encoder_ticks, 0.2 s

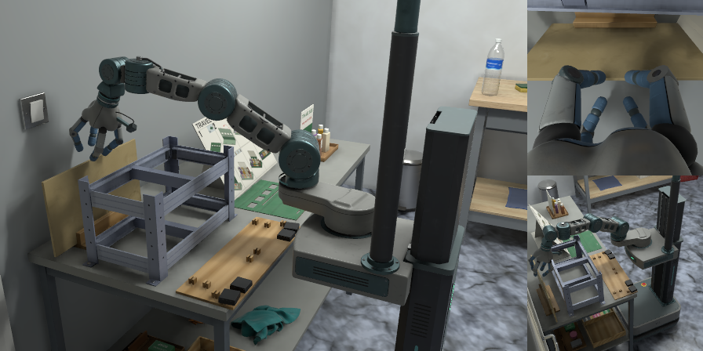R joints 10 -32 48 36 25 70 -50, 804 129 267, 42 1 -91, 62 72 30, 50, tips 0 -35 158, 35 0 158, 0 35 157, -35 0 157. Torso joints 582. Base. Camera -263 1274 791, 38 -84 -38, -91 -42 1
2161,1687,2599,2458,2334,2847,1475,50,0,-35,158,35,0,158,0,35,157,-35,0,157,582,0,0,2048

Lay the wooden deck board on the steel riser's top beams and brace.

2217,1618,2612,2482,2308,2812,1517,50,0,-35,158,35,0,158,0,35,157,-35,0,157,582,0,0,2048
